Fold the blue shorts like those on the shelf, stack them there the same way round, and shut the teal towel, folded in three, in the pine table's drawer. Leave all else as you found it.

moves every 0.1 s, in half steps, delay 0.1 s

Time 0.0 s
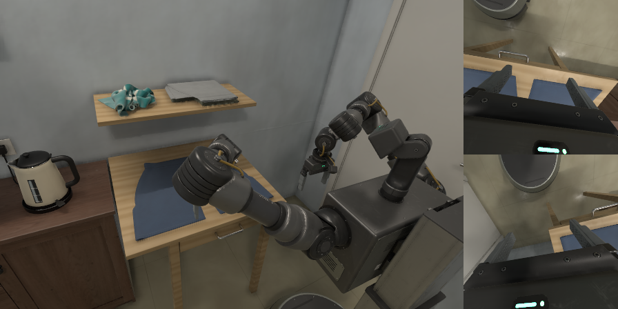C533 R596662448500600500409500458110e642590488 L496676416500600500409500458110e492586356

hold
R500494500 L500494500
R500482500e500482500 L500482500e500482500
R500466500e500466500 L500464500e500464500
R502450501e500452500 L502450501e500450500
R503440499e503444497 L503440499e503446497
R500440500e503444497 L500442500e503448497
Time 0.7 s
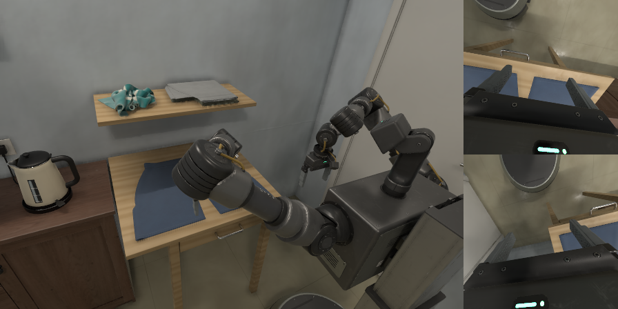C533 R596655448500600500410500457110e642582488 L496668416500600500409500458110e493578356

R500448500e503448499 L500446500e503450499
R500456500e500454500 L500454500e499454502
R500456500e500454500 L500456500e500454500
R500458500e497458501 L500458500e497456501
R500466500e496464505 L502468501e494460505
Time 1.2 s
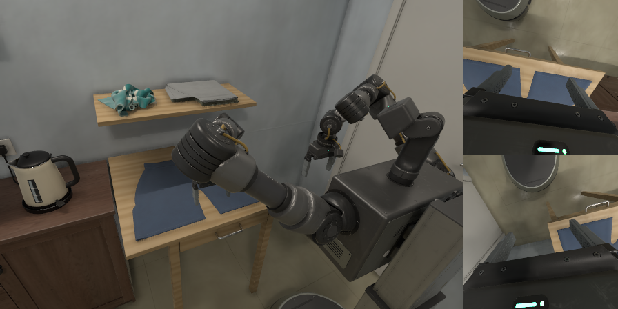C533 R596643448500600500409500457110e642570488 L496656416500600500409500458110e493566356

hold
L500496500
hold
hold
hold
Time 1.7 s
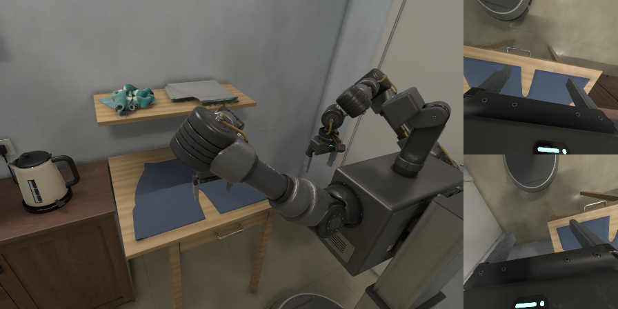C533 R595640448500600500409500458110e641567488 L496653416500600500409500458110e492564356

hold
B500500503
B500500509
B500500519
B500500529
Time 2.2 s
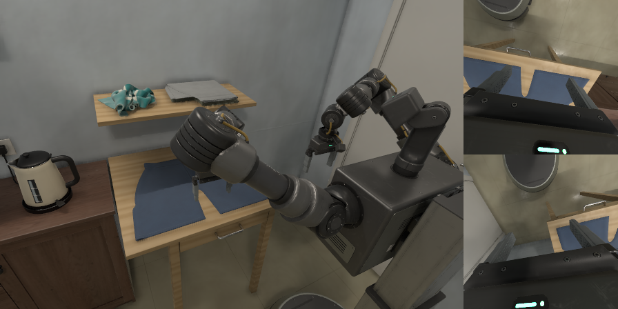C533 R595640448500600500410500456110e639567489 L496653414500600500410500456110e493564353

L499500496 B500500539
B500500547
B500500555
B500500562
L501500498 B500500569
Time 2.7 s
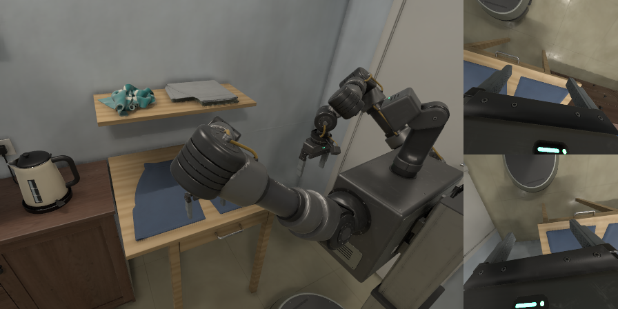C533 R584640440500600500418500442110e620567488 L492653391500600500418500442110e500564328

B500500574
B500500578
R501500498 L501498498 B500500582
B500500585
B500500585
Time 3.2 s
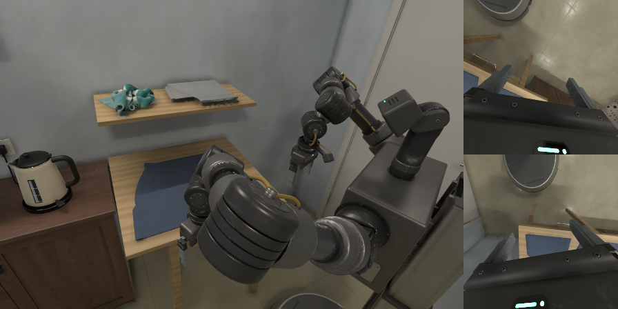C533 R569640424500600500437500422110e590567479 L494653351500600500437500422110e520564292

B500500586
B500500586
B500500583
B500500579
B500500576
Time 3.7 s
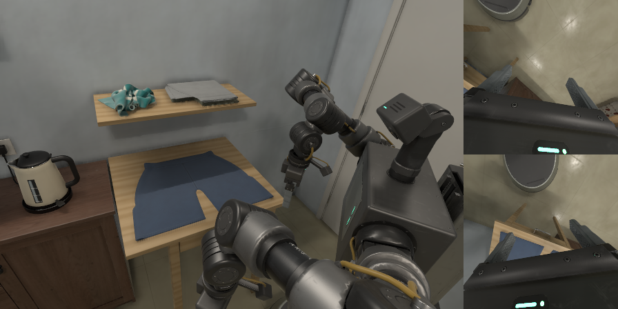C533 R559640402500600500464500407110e562567461 L509653309500600500463500407110e551564262

B500500569
B500500563
B500500557
L499500502 B500500548
B500500540
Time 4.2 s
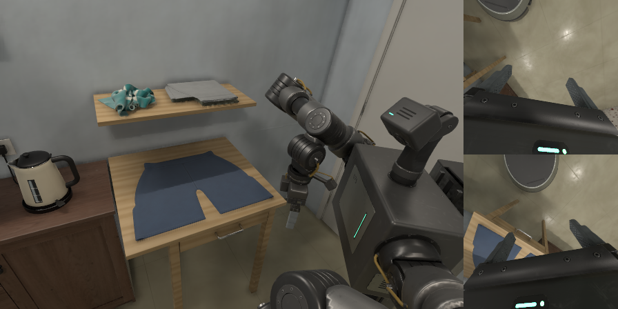C533 R556640383500600500486500401110e546567443 L529653282500600500486500401110e579564246

L499500504 B500500530
B500500522
B500500511
R499500504 L499498504 B503500504
B512500500
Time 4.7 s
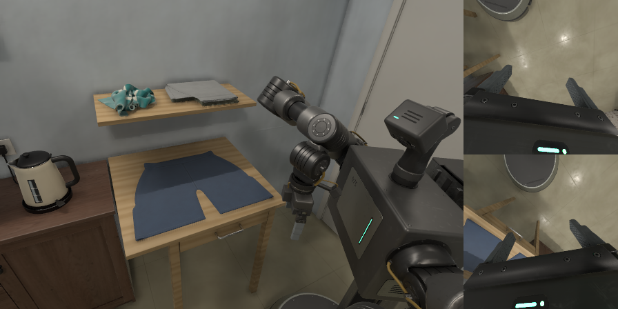C533 R556640377500600500495500400110e542567437 L537653274500600500494500400110e588564243

B526500500
B540500500
B551500500
R492502500 L492504500 B558500500
B563500500
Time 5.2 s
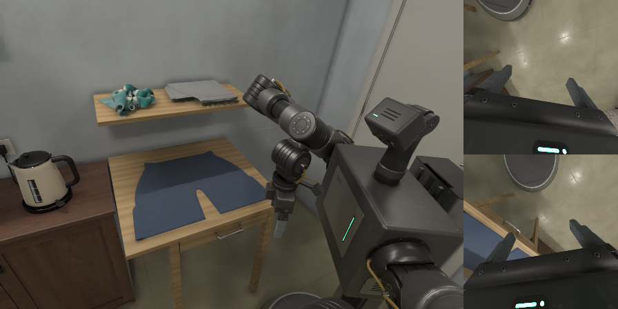C533 R538640378500600500495500400110e520567438 L519653275500600500494500400110e566564244

B564500500
B563500500
B559500501
B551500501
B539500500
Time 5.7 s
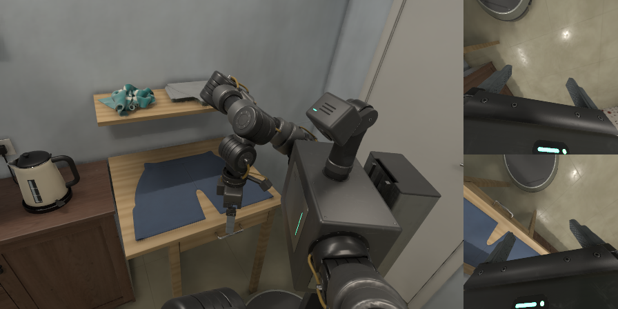C533 R505640380500600500495500400110e489567439 L487653277500600500495500400110e536564246

B526500500
hold
B503500496
B499500488
B500500478
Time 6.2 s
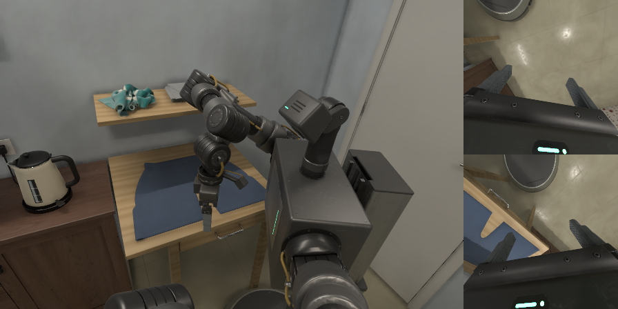C533 R497640380500600500494500400110e483567441 L478653278500600500494500400110e527564247

L495500503 B500500469
R496502505 B500500460
B500500451
L501498503 B500500444
B500500436
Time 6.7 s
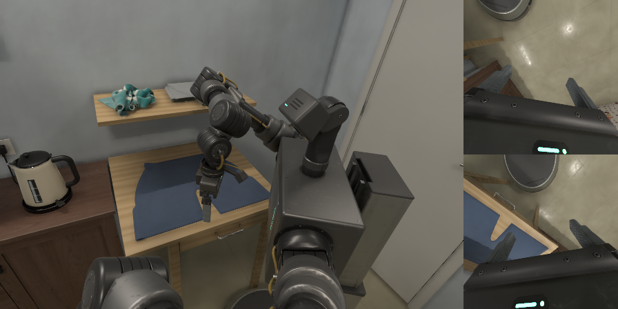C533 R497640391500600500481500402110e493567454 L464653292500600500481500402110e507563256

B499500430
B500500425
L501500503 B500500422
B500500418
L501500503 B500500414
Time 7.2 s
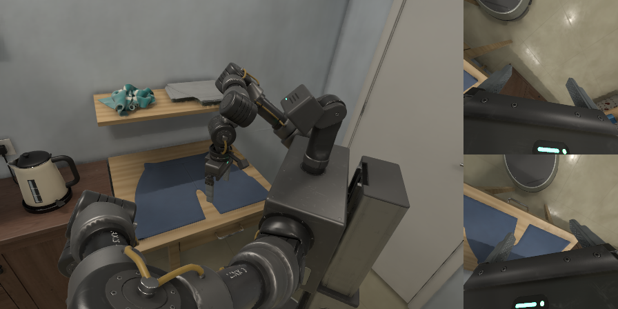C533 R502640411500600500456500410110e516567474 L445653324500600500456500410110e476563279

B500500413
R501500503 B500500413
B500500415
B500500418
B500500421
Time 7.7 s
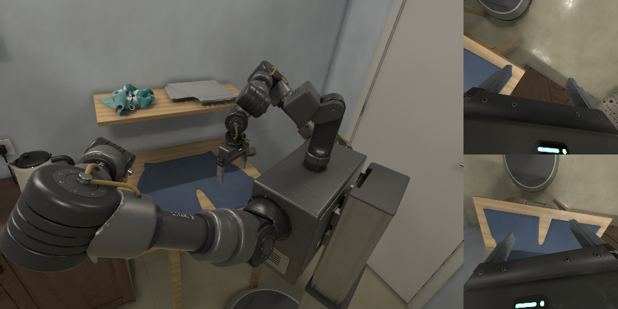C533 R515640433500600500431500428110e546568488 L433653368500600500431500428110e449563314

R501498498 B500500425
B500500431
B500500436
B500500444
L499498497 B500500452
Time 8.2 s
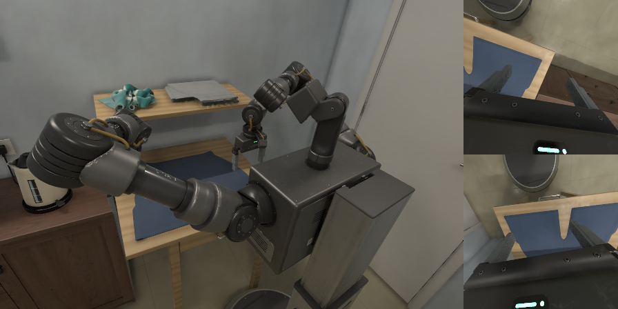C533 R530640447500600500415500448110e573567492 L434653404500600500415500448110e436563347

B500500460
L499500497 B500500468
B500500478
R498500499 L501500498 B500500488
L499500496
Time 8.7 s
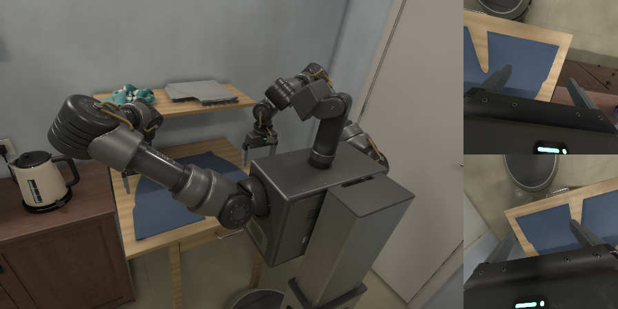C533 R538640452500600500409500458110e584567492 L438653421500600500409500458110e433563362

hold
R499500497
hold
hold
hold
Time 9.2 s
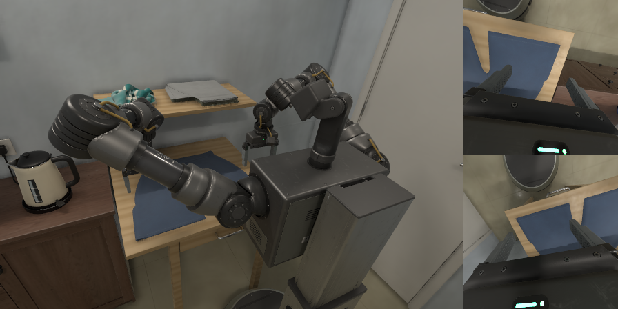C533 R537640451500600500409500459110e584567491 L438653420500600500409500459110e433564361

R504502508500506500460
R508504515501512503460e520490504
R515506526503520503460e534482506
R519506533503524505500e542476505
R523508541503530505465e548480508
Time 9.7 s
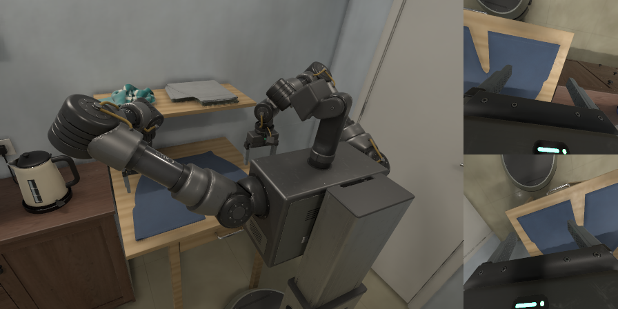C533 R539641455499600501406499467088e589565493 L437653420500600500409500459110e433564361

R523510547505534506500e550478507
R523512549505536506500e547480504
R521512548505536506500e546478502
R519512546505536506500e540482500
R519512546505536506500e532490504
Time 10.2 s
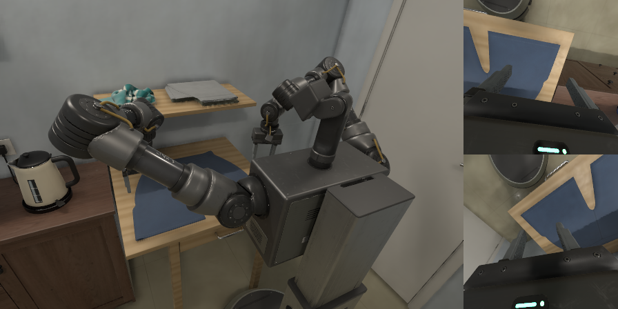C533 R544643466495600505400496494060e600560494 L438653420500600500409500459110e433564361

R515514546505536506500e529492503
R513514546505536506500e525490499
R510516547505536506500e520496502
R509516545505536506500
R505516544505536506500
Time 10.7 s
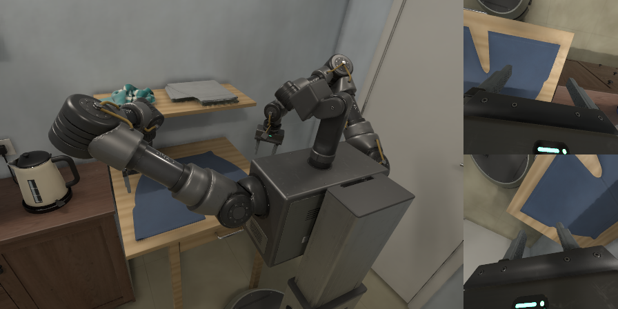C533 R547647477493599510403491524060e605559495 L438653420500600500409500459110e433564361

R503516543505536506500
R500518542505536506500
R497518543506536508500
R496518541505534510500
R495518542506534514500
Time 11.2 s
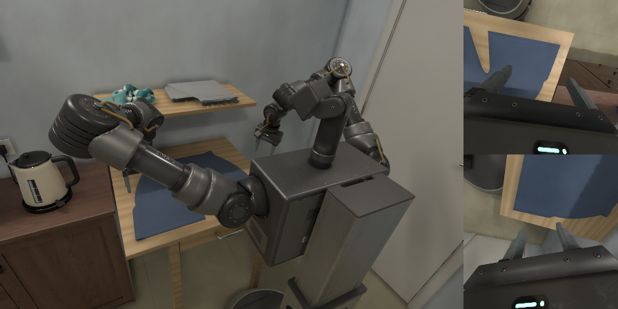C533 R546651487492598516415484551060e606563499 L437653420500600500409500459110e433564361

R493520542505534516500
R493522544505534516500
R491524543506534514500
R491524543508534515500
R489524541508534515500
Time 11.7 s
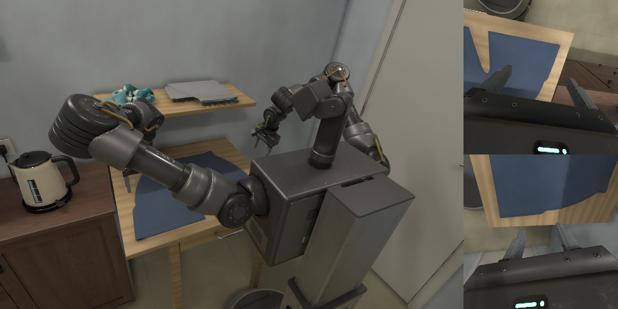C533 R544656497485596523436473571060e607569503 L438653420500600500409500459110e433564361

R491524543506534514500e497518510
R489524543505532516500
R488524545505532516500
R487524542507534517500
R487524542506534514500
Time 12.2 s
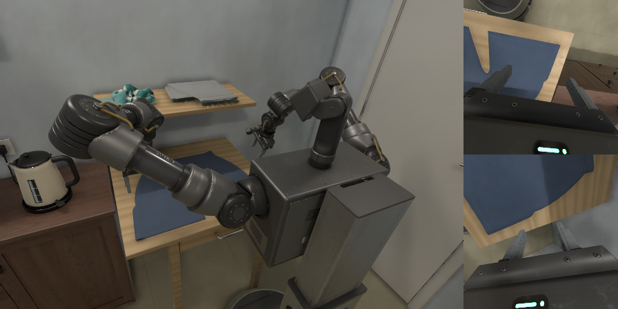C533 R541662508481593532461463584060e606574506 L438653420500600500409500459110e433564361

R485524541506534514500
R485524541506532514500
R485522541504532520500
R483522541501532523500
R482520538496530528500
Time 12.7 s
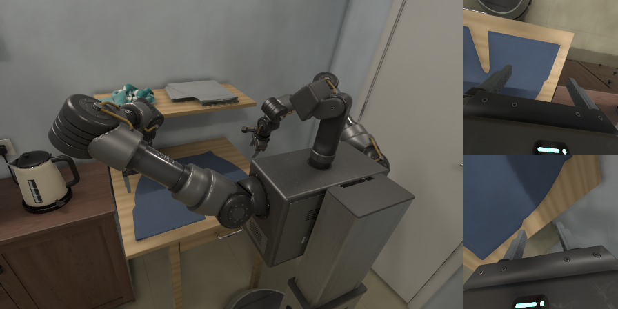C533 R537668517478589541492457590060e604581509 L437653420500600500409500459110e433564361

R478520537492526531500
R475520534491526535500
R473520533493526537500
R469520532493526537500
R467518534491526535500
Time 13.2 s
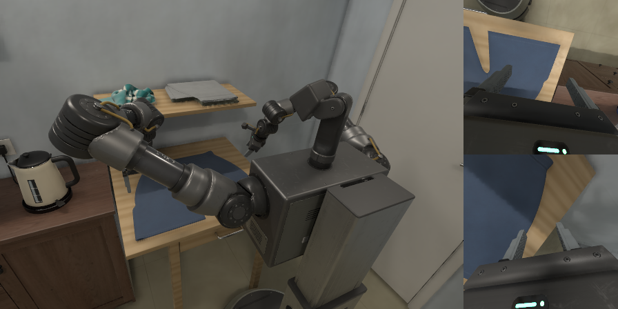C533 R531673526465584541523465591060e610592514 L438653420500600500409500459110e433564361

R463518531491526535500
R461518530491526535500
R460520527491524537500
R460518527491524535500
R463516526492524533500
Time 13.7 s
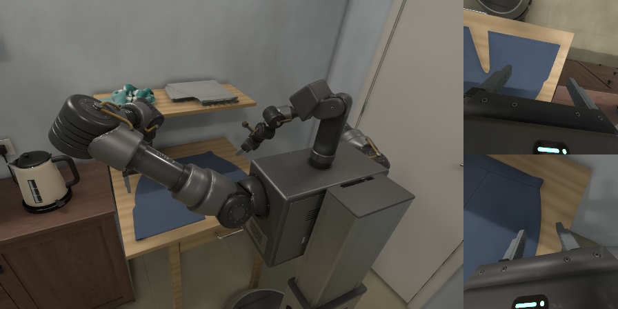C533 R522677533451576543549484585060e613605518 L437653420500600500409500459110e433564361

R464514522493522529500
R471512518495518524500
R477508512497512518500
R487504507498506512500
hold
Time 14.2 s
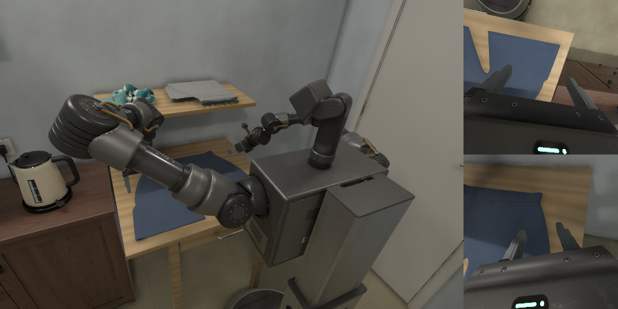C533 R515680537444568547564499577060e613613519 L437653420500600500409500459110e433564361

hold
hold
R489502507
R476508516501502498500
R462514528
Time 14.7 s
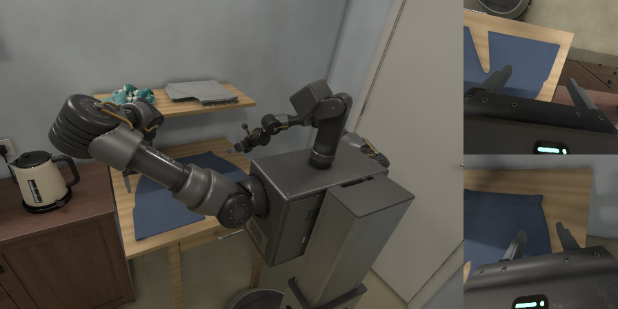C533 R513681538443567547564500577060e611614519 L438653420500600500409500459110e433564361

R453518536499502497500
R445522542
R443524541499502497500
R445526542499504497500
R451526537
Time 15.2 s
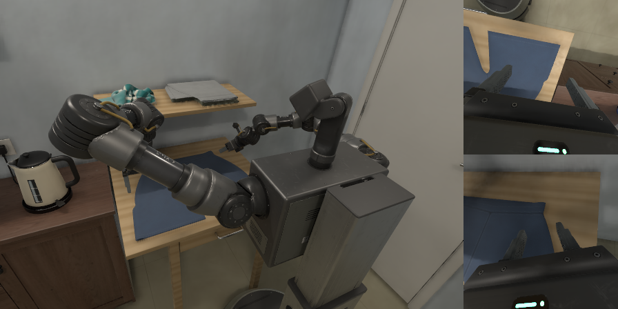C533 R501686547445569548565500576060e598619515 L438653420500600500409500459110e433564361

R456528534
R461528530500502500500
R469528526
R471528525
R477528520
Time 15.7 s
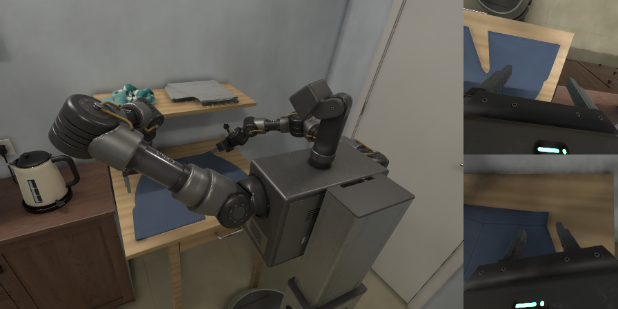C533 R491692554446569548567500575060e586625510 L438653420500600500409500459110e433564361

R481526515
R486520510
R491514508
R497508503
hold
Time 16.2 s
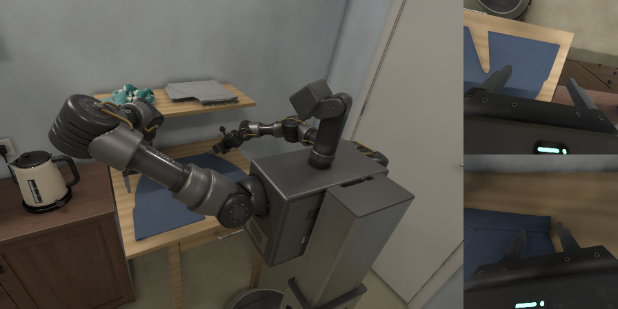C533 R487698557446569548567500575060e582629508 L437653420500600500409500459110e433564361

R500500500
hold
hold
R500502500
R500506500
R500508500
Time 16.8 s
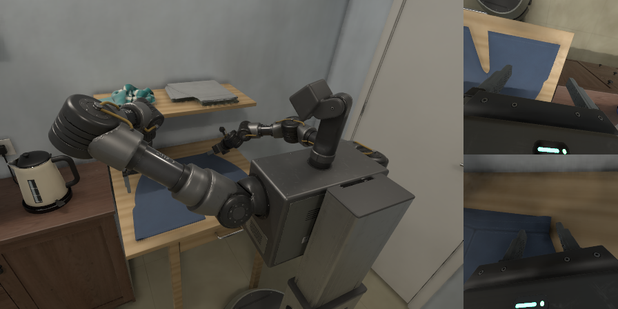C533 R487698557446569548567500575060e581629507 L438653420500600500409500459110e433564361

R502508501
R502510501
R502512501
R501512498
hold
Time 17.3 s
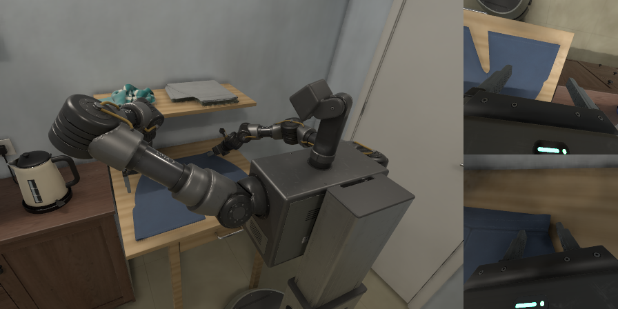C533 R487701557446569548567500575060e581631507 L438653420500600500409500459110e433564361

R500504500
R500502500
hold
R500502500
hold
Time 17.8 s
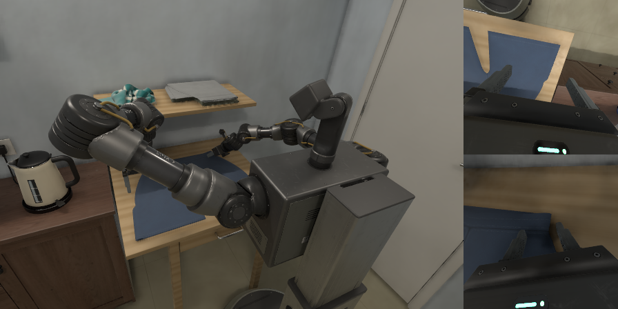C533 R487702557446569548567500575060e581632507 L438653420500600500409500459110e433564361

R500504500
hold
R502504501
R502502501
R502504501
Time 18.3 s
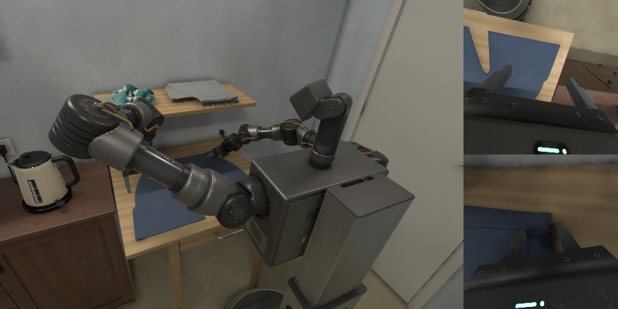C533 R487702557446569548567500575060e581632507 L438653420500600500409500459110e433564361

hold
R500504500
hold
R500504500
hold
R500504500
R500506500
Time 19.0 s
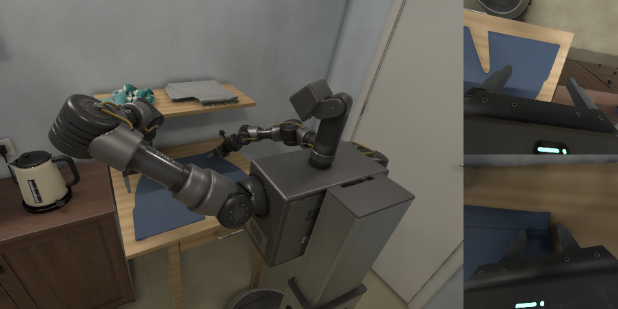C533 R487703557446569548567500575060e581633507 L438653420500600500409500459110e433564361

hold
R500500500
hold
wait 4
R502502501
hold
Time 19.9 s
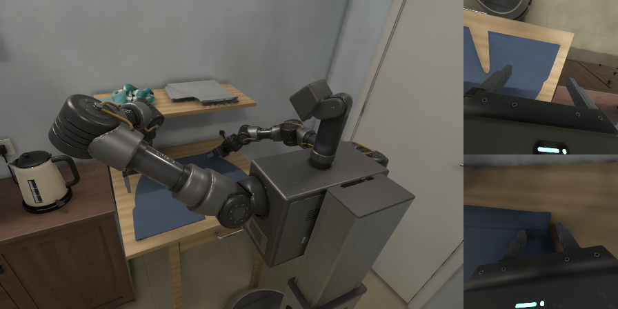C533 R487703557446569548567500575060e581633507 L438653420500600500409500459110e433564361

R502504501
hold
R500506500
hold
R500506500501500498494
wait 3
R503506503499500497494
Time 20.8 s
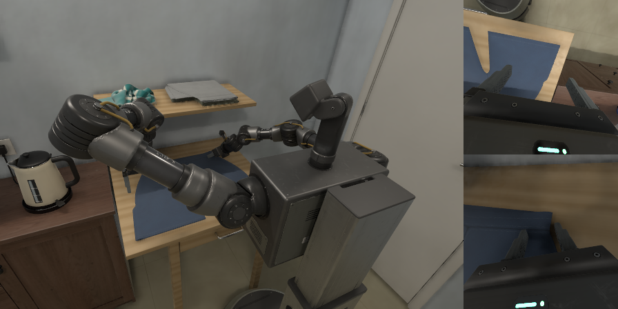C533 R487703557446569548567500575054e581633507 L438653420500600500409500459110e433564361

hold
R503506503501500498493
hold
R503506503501502498494
hold
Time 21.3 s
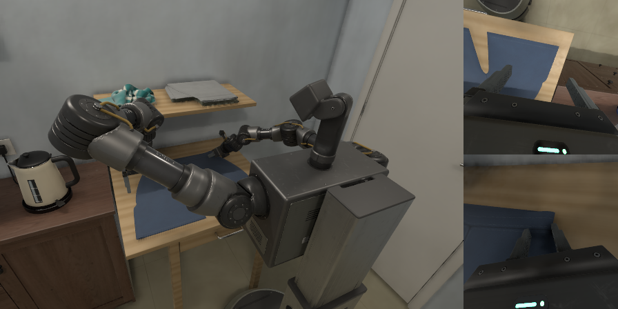C533 R487703557446569548566500575037e581633507 L438653420500600500409500459110e433564361

hold
hold
R503506503501500498493
hold
hold
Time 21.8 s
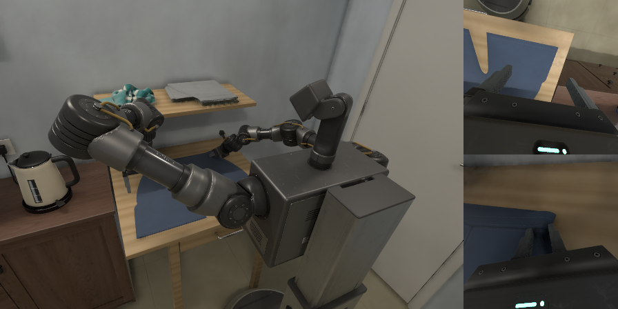C533 R487703557446569548567500574030e581633507 L438653420500600500409500459110e433564361

hold
R501506503501500498493
hold
hold
hold
R503506503500500500494
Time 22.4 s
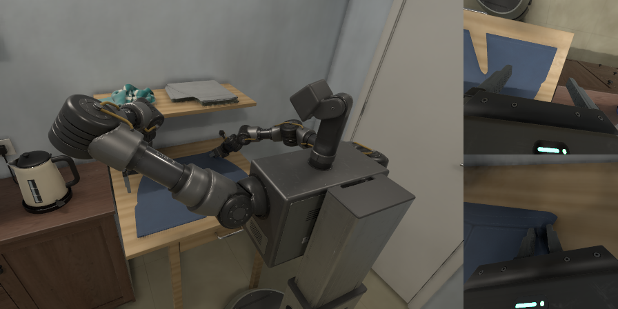C533 R487703557446569548567500575024e581633506 L438653420500600500409500459110e433564361

hold
hold
hold
R503506503499502497493
hold
